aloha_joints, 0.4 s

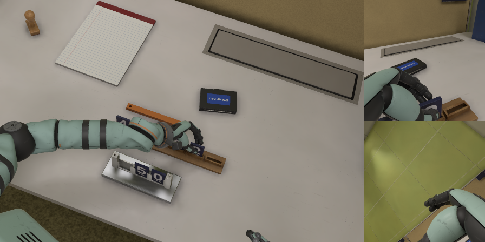R joints 21 43 11 132 -80 39 -144, 427 -159 353, -14 98 16, 95 9 28, 81, tips 13 -10 103, 18 89 104, 3 90 105. L joints 64 46 -51 84 50 -52 107, 693 124 62, 24 -60 -76, -93 -37 0, 17, tips 13 -25 105, 18 -54 105, 4 -55 105. Torso joints 162. Camera 141 -196 1168, 44 31 -84, 67 -74 8
[1.124, 0.797, -0.894, 1.459, 0.875, -0.903, 1.872, 0.21, 0.013, -0.025, 0.105, 0.018, -0.054, 0.105, 0.004, -0.055, 0.105, 0.372, 0.756, 0.192, 2.308, -1.393, 0.674, -2.522, 1.00, 0.013, -0.010, 0.103, 0.018, 0.089, 0.104, 0.003, 0.090, 0.105, 0.162]

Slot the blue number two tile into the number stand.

[1.125, 0.797, -0.894, 1.459, 0.875, -0.903, 1.872, 0.00, 0.013, -0.035, 0.105, 0.018, -0.044, 0.106, 0.004, -0.048, 0.105, 0.372, 0.756, 0.192, 2.308, -1.393, 0.674, -2.522, 1.00, 0.013, -0.010, 0.103, 0.018, 0.089, 0.104, 0.003, 0.090, 0.105, 0.162]
